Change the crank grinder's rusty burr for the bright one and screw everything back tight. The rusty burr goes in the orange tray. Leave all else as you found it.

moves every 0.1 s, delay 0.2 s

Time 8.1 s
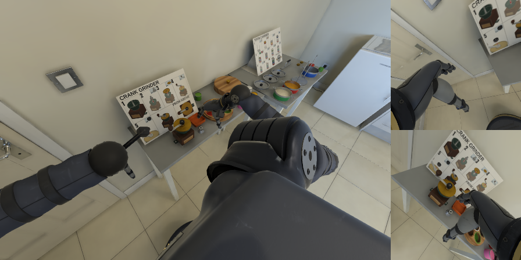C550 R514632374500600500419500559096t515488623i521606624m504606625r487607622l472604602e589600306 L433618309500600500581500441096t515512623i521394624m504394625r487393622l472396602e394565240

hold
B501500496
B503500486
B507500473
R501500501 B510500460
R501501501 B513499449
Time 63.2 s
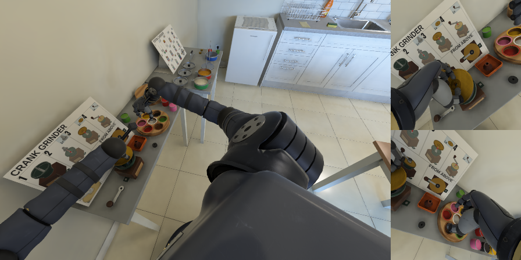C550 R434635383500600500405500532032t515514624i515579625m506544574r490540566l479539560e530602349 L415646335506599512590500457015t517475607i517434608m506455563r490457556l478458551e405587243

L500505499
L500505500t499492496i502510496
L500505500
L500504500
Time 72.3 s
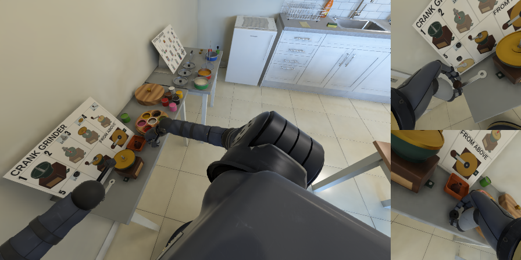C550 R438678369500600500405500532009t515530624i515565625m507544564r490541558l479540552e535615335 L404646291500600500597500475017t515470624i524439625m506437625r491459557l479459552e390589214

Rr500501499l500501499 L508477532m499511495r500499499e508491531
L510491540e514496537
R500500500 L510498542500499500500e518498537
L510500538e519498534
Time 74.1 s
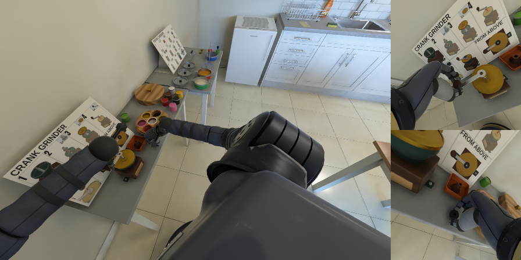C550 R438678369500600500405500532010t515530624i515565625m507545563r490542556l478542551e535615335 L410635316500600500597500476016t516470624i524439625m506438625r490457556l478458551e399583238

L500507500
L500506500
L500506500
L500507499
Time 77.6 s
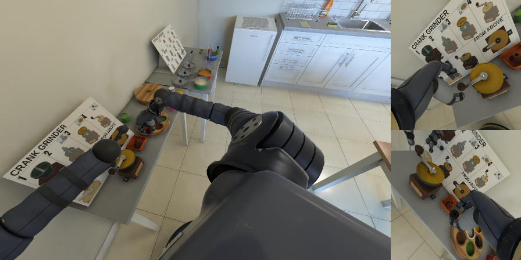C550 R437642367500600500401500483009t515530624i515565625m507545563r490543556l478542551e535600349 L410635315500600500597500477049t515485624i524422625m506421625r490459561l478460555e399583237

R478493468499483500500 L494494455
R476497464500483500500 L493501448l500500501e479501458
R475499464500484500500 L493503447r500500501l500501501e481500456
R476500464500484500500 L495503450e485500457
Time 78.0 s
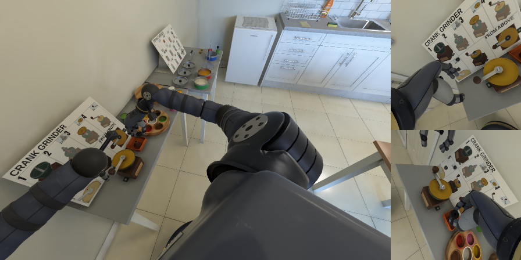C550 R428638354500600500410500457009t515530624i515565625m507545563r490543556l478542551e525601350 L408631298500600500597500477050t515486624i524421625m507421625r490460565l478459558e391582223

R477500465500484500500 L496503455499501500500
R478501468499485500500 L496502466l501500501
R480502472499486500500 L497502478
R488506482500490500500 L499501490l501501501
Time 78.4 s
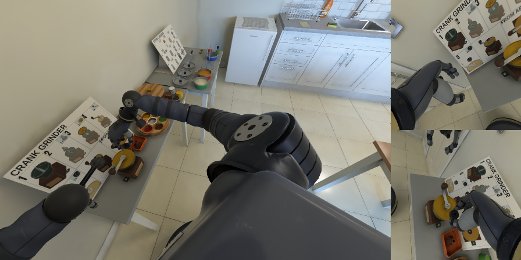C550 R419638341500600500421500439009t515530624i515565625m507545563r490543556l478542551e515602347 L406632280499600500597501476050t515486624i524421625m507421625r490460566l478460559e386582209

R495509493500493500500
R500506499 L501500500
hold
hold
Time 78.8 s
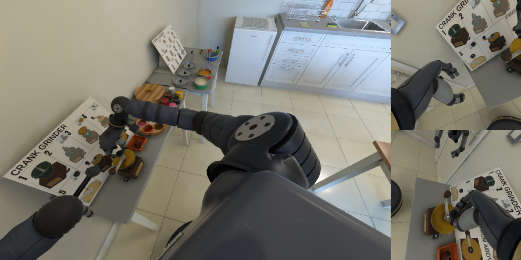C550 R415641334500600500431500428009t515530624i515565625m507545563r490543556l478542551e506603345 L406632276500600500597500476050t515486624i524421625m507421625r490460566l479461560e385582204

hold
hold
hold
R500500500
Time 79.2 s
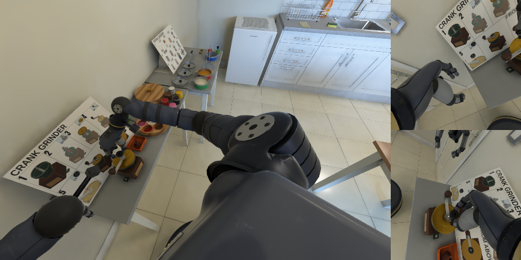C550 R415641334500600499431500428009t515530624i515565625m507545563r490543556l478542551e506603345 L406632276500600500597500476050t515486624i524421625m507421625r490460566l479461560e385582204

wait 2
R500500500
R501502500
R502504500
R502505500
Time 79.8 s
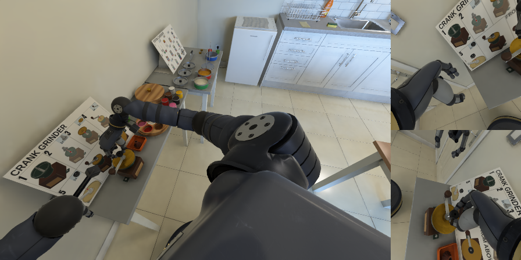C550 R415641334500600499430500428009t515530624i515565625m507545563r490543556l478542551e506603344 L406632276500600500597500476050t515486624i524421625m507421625r490460566l479461560e385582204

R501505500
R500505500
R500505499
R500505500
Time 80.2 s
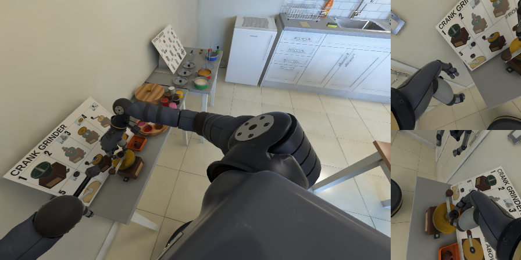C550 R415643334500600499430500428009t515530624i515565625m507545563r490543556l478542551e507604344 L406632276500600499597500476050t515486624i524421625m507421625r490460566l479461560e385582204

R500505500
R500503500
R500501500
hold
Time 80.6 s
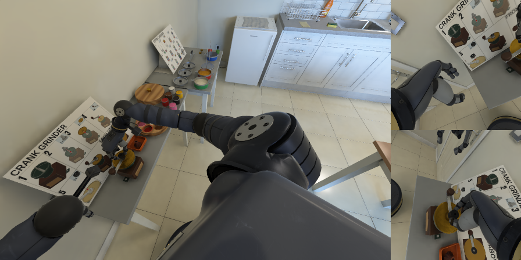C550 R415645334500600499430500428009t515530624i515565625m507545563r490543556l478542551e507604343 L406632276500600499597500476050t515486624i524421625m507421625r490460566l479461560e385582204

hold
R500499501t501511497i502488497
R500499502t500499500i500499500
R502499504t500498500i500501500
R504499508t500497500i500502500
R502499517t500496500i500502500
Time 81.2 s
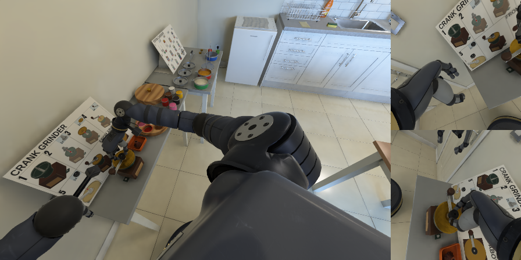C550 R415645334500600499431500428012t515529624i515568626m507545563r490543556l478542551e507604344 L406632276500600500597500476050t515486624i524421625m507421625r490460566l479461560e385582204

R500500524t500492500i500503499m500499503r500499502l500499501
R508501522i501500499m500499506r500500504l501497503
R518501514r500499504l500499504
R522500498m500500506r500497504l500499503
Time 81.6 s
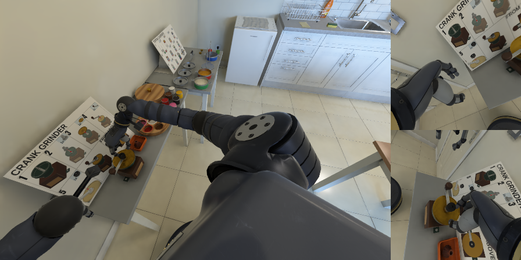C550 R417645342500600499430500428022t515522624i514575625m507544566r490542558l478541552e508602345 L406632276500600500597500476050t515486624i524421625m507421625r490460566l479461560e386582204

R520500485m499500506r500497504l500499506
R509500476500499500500i502500500r500498504 L501499499
R495501476i501504500r500500502
R482501486i500505501m500500501r500500502l501500501
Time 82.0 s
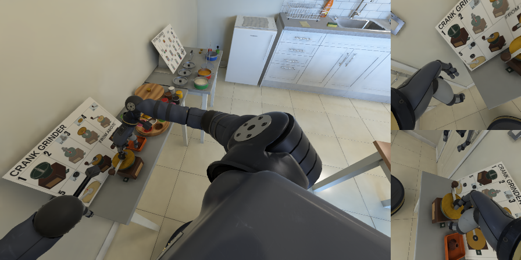C550 R423645340500600500430499429021t515520624i515570625m506543572r490540563l478539557e514603346 L406632276500600499597500476050t515486624i524421625m507421625r490460566l479461560e385582203

R475501499i499507501
R479500514i498507501r500501501
R489500524r500501501
R505500522i498498500
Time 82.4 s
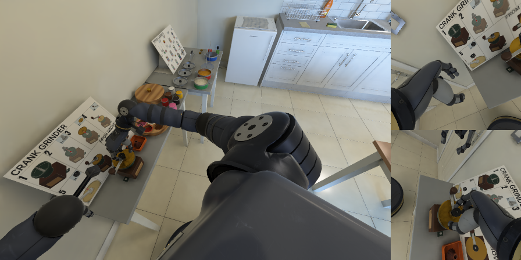C550 R417645336500600500431500428025t515520624i517577625m506543574r490539565l479539559e510604345 L406632276500600500597500476050t515486624i524421625m507421625r490460566l479461560e385582204

R518500513i499497500
R522500498i500497500
R520500484i501495500
R509501475i502498500
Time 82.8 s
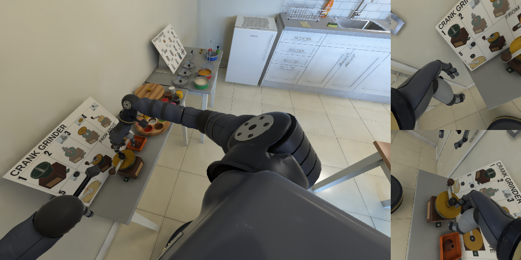C550 R420645343499600500430499428025t515520624i513578625m506543574r490540566l479539559e510602345 L406632276500600499597500476050t515486624i524421625m507421625r490460566l479461560e385582203

R494501475
R481501485i500504501
R475500499i499507501
R479500515i498507501
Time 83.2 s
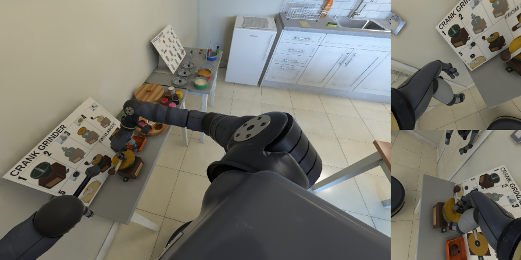C550 R420645335500600500431500428021t515520624i517569625m506543574r490540566l479539559e512605345 L406632276499600500597500476050t515486624i524421625m507421625r490460566l479461560e385582204

R489501525i498503500
R505501522
R518500513i500497499
R522499498i500496499
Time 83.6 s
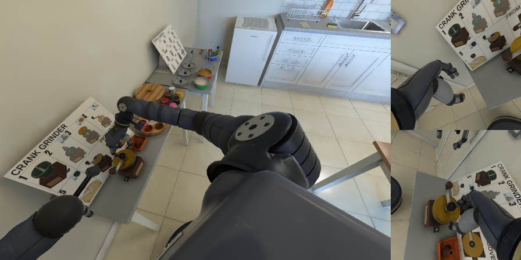C550 R417646342500600499431500428025t515520624i515578626m506543574r490540566l479539559e508603345 L406632276500600499597500476050t515486624i524421625m507421625r490460566l479461560e386582203

R519499484
R508500475i501499500
R494501476i501502501
R481502486i500504501
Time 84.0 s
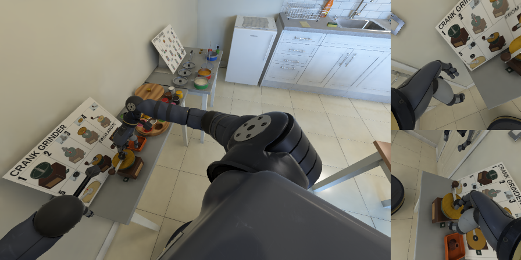C550 R424645340499600500430499428022t515520624i515571624m506543574r490540566l479539559e514604346 L406632276500600499597500476050t515486624i524421625m507421625r490460566l479461560e385582203

R474501499i500507501
R478500514i498508501
R488500526i498505501
R504501523i498499500
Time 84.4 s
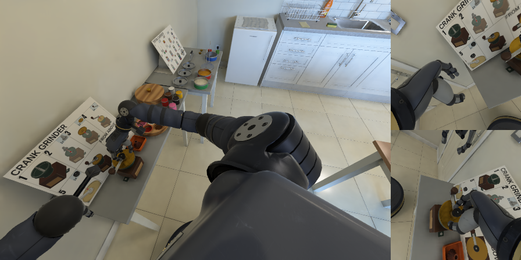C550 R416645338500600500431500428025t515520624i516578626m506543574r490540566l479539559e507604345 L406632277500600500597500476050t515486624i524421625m507421625r490460566l479461560e385582205

R518500513i499497500
R522499497i500496499e522500506
R519499484i501495500
R508500475i501498500
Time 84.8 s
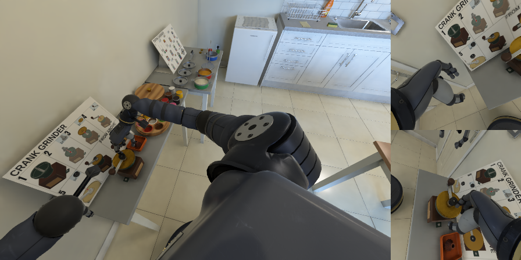C550 R421646343499600500430500429024t515520624i514575625m506543574r490540566l479539559e512603346 L406632276500600499597500476050t515486624i524421625m507421625r490460566l479461560e385582203

R494501476
R481501486i500505500
R475501499i500509501
R478501514i498510501
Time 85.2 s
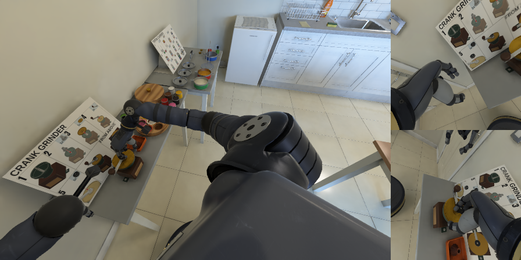C550 R422645336500600500431499428020t515520624i516567624m506543574r490540566l479539559e514604346 L406632276499600500597500476050t515486624i524421625m507421625r490460566l479461560e385582204

R486500526i498508501
R503501524i498500500
R517500514i499497500
R522499498i499496500
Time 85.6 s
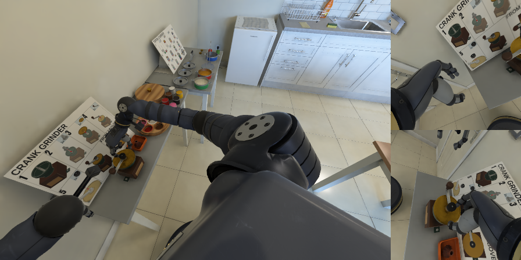C550 R417646341500600499431500428026t515520624i515580626m506543574r490540566l479539559e508602345 L406632276500600500597500476050t515486624i524421625m507421625r490460566l479461560e386582204

R520500484i501494500
R508501474i502496500
R494501475
R481501485i500504500
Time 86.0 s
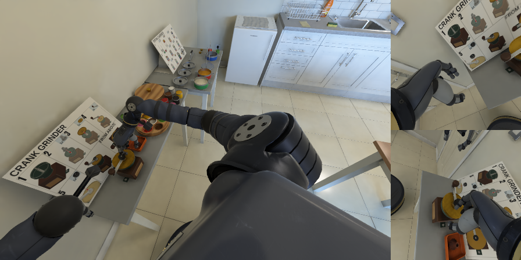C550 R423646339499600500430500428021t515520624i515570625m506543574r490540566l479539559e515604346 L406632276499600499597500476050t515486624i524421625m507421625r490460566l479461560e385582203

R475500499i499507501
R478500514i498509501
R486500526i498506500
R503501523i498499499
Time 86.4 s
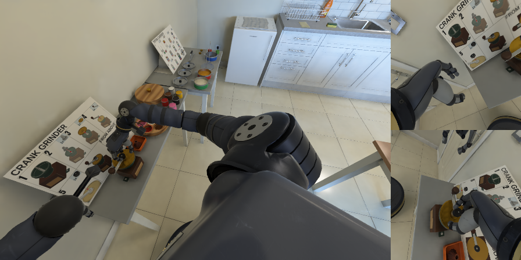C550 R416646338500600499431499428025t515520624i516578626m506543574r490540566l479539559e508604345 L406632277499600500597500476050t515486624i524421625m507421625r490460566l479461560e385582205

R517500513i499497499
R523499498i500496500
R520499484
R508500475i501498500
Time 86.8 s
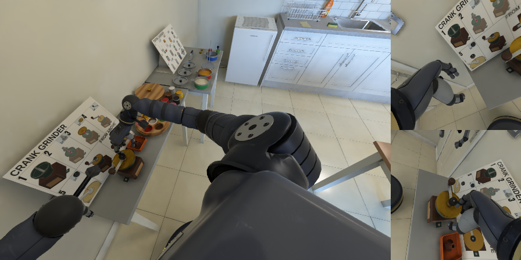C550 R421646343499600500430500429024t515520624i514576625m506543574r490540566l479539559e513603346 L406632276500600499597500476050t515486624i524421625m507421625r490460566l479461560e385582203

R493501475i501502501
R480501483i500504501
R474500494i499506501
R478500498i498507501
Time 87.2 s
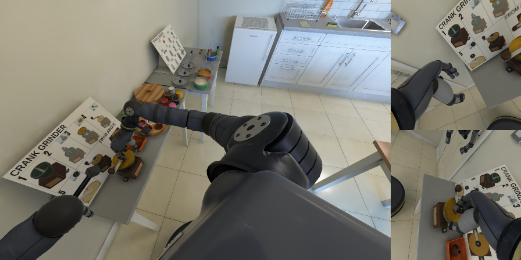C550 R420646335500600500431500428021t515520624i517569625m506543574r490540566l479539559e512605345 L406632276499600500597500476050t515486624i524421625m507421625r490460566l479461560e385582204

R485499500i497507500
R494501498i499500500
Ri500498500
Ri501497500
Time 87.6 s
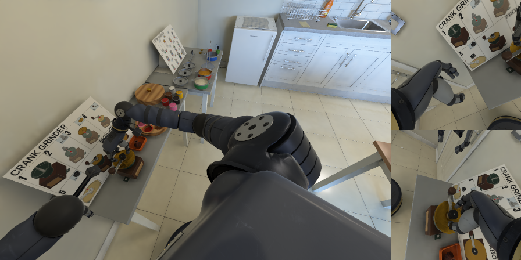C550 R415646334500600499431500428024t515520624i514576626m506543574r490540566l479539559e507604343 L406632276500600499597500476050t515486624i524421625m507421625r490460566l479461560e386582203

R500499500
hold
hold
R500501500t500504500i500495500
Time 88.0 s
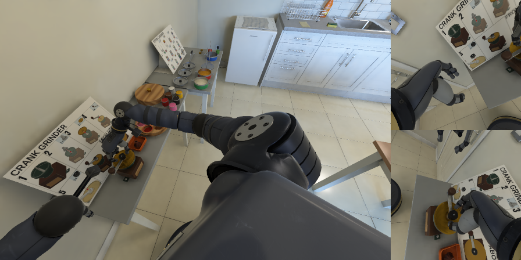C550 R414646334500600500431500428023t515520624i515574626m506543574r490540566l479539559e506604343 L406632276500600500597500476050t515486624i524421625m507421625r490460566l479461560e385582204

hold
Rt500504500i500495500
Rt500504500i500494500
Ri500494500
